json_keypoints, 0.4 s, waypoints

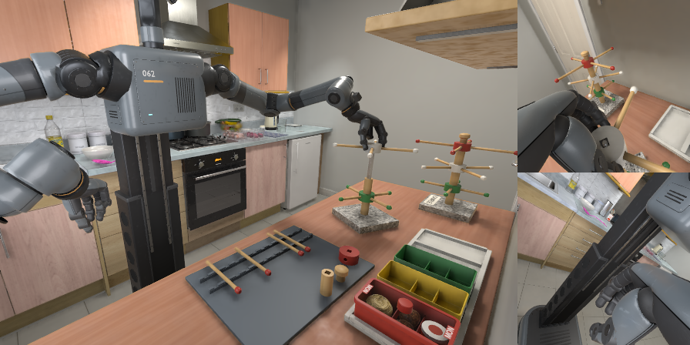R 227 -298 189, -15 12 -98, -76 62 19, 22, tips 17 27 123, 25 66 125, 6 66 124, -13 40 66. L 586 496 294, 31 -15 -94, -50 -87 -3, 47, tips 17 -11 124, 26 -75 125, 6 -74 125, -14 -43 56. Base. Camera 873 -457 474, -62 72 -30, 76 65 0
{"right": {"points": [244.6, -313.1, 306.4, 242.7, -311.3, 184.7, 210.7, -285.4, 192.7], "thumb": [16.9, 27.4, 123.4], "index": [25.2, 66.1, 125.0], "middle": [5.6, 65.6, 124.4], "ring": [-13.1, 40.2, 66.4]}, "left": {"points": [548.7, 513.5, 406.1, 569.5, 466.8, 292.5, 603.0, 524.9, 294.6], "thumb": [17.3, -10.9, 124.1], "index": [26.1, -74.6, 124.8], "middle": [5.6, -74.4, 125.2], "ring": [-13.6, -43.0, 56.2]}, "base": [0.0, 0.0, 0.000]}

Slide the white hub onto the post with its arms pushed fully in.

{"right": {"points": [244.4, -313.0, 306.5, 242.8, -311.4, 184.7, 210.4, -285.2, 192.8], "thumb": [16.9, 27.5, 123.4], "index": [25.0, 66.6, 124.8], "middle": [5.6, 64.8, 124.1], "ring": [-13.1, 40.1, 66.5]}, "left": {"points": [548.3, 513.8, 368.9, 573.1, 473.9, 255.5, 598.7, 519.0, 257.1], "thumb": [17.6, -27.0, 122.7], "index": [27.0, -67.6, 123.8], "middle": [4.6, -66.0, 122.7], "ring": [-13.5, -43.1, 56.2]}}
